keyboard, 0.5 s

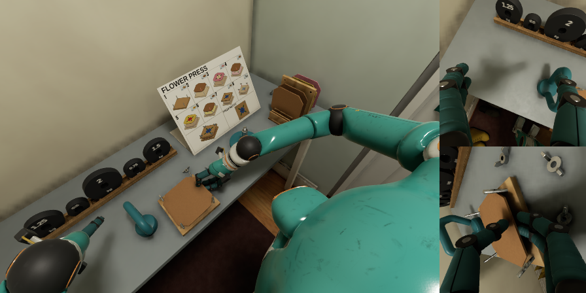R -106 639 346, -67 74 -9, 71 67 20, 12, tips 0 -15 145, 12 14 146, -12 14 146. L -367 482 105, -51 82 27, 48 1 88, 126, tips 0 75 145, 12 -74 147, -12 -74 147. Base. Camera 1483, -5 78 63, 100 7 0

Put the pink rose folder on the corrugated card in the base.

R> d12 r25 w10
